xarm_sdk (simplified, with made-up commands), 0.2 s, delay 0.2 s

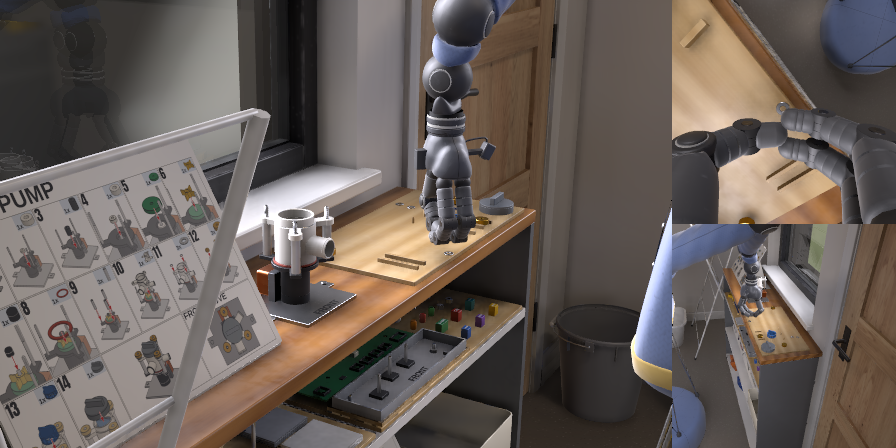R 555 -74 895, 0 0 -100, -78 63 0, 0, tips 0 -8 158, 15 6 160, -15 6 159. Camera -175 1274 1427, 54 -78 -32, -82 -57 0
arm.set_servo_cartesian([555.4, -73.6, 895.1, -180.0, -0.3, -128.8])
arm.set_gripper_position(0)
arm.move_thumb(0.0, -8.5, 157.8)
arm.move_index(15.2, 6.4, 159.6)
arm.move_middle(-15.2, 5.6, 159.4)

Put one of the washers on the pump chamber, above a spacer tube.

arm.set_servo_cartesian([553.6, -77.7, 894.0, -180.1, -0.3, -125.8])
arm.set_gripper_position(88)
arm.move_thumb(0.0, -19.8, 158.5)
arm.move_index(15.2, 18.9, 160.5)
arm.move_middle(-15.2, 18.1, 160.3)
